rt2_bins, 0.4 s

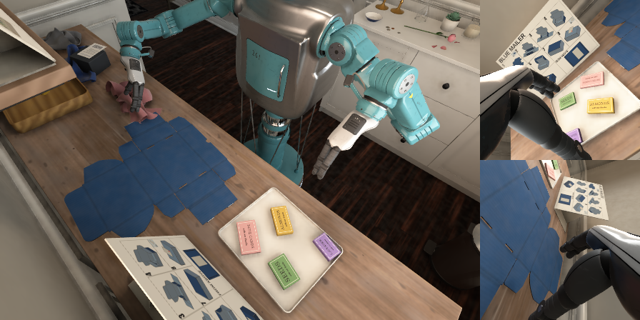R 580 -233 962, 52 -4 -85, 25 96 10, 96, tips 15 -12 123, 21 106 124, 4 106 125. L 380 421 1055, 0 0 -100, -100 0 0, 96, tips 15 12 123, 21 -106 124, 4 -106 125. Base. Camera 838 530 1575, -45 -41 -80, -70 71 3

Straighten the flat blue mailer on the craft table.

0 120 123 124 128 137 130 0 128 128 128 128 128 128 128 128 128 128 128 128 128 128 128 0 128 128 128 128 128 128 128 128 128 128 128 128
